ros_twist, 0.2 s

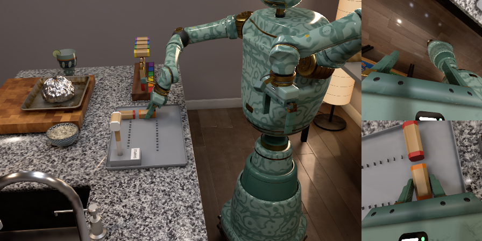R 545 -200 22, 48 -14 -87, -27 -96 0, 40. L 297 402 273, 0 0 -100, 0 -100 0, 110. Base. Camera 869 1189 837, -28 -81 -52, -94 34 -2

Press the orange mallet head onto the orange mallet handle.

right_twist: {linear: {x: 0.000, y: 0.000, z: 0.000}, angular: {x: 0.00, y: 0.00, z: 0.00}}
right_gripper: {position: 0.000}
left_twist: {linear: {x: 0.000, y: 0.000, z: 0.000}, angular: {x: 0.00, y: 0.00, z: 0.00}}
left_gripper: {position: 0.110}
cmd_vel: {linear: {x: 0.000, y: 0.000}, angular: {z: 0.00}}
